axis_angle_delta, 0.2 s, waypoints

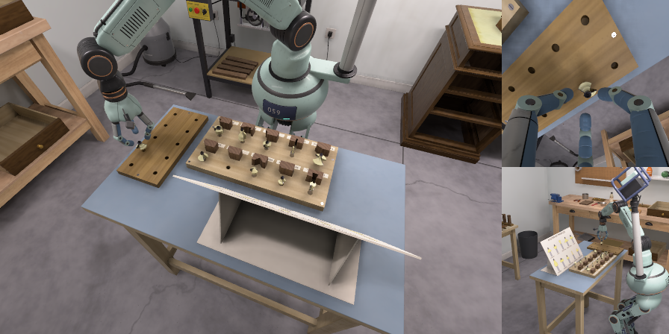R 465 -341 65, 0 0 -100, 37 -93 0, 40, tips 0 -28 147, 25 14 147, -24 14 146. Base. Camera 845 191 612, -57 -23 -79, -36 93 -1

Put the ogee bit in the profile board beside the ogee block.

position: 0.0 0.0 -0.7; rotation: -0.96 -0.27 0.08 0.1; gripper: 4.1; thumb: 0.0 0.0 0.0; index: 0.0 0.0 0.0; middle: -0.1 0.0 0.1
base: 0.0 0.0 0.0
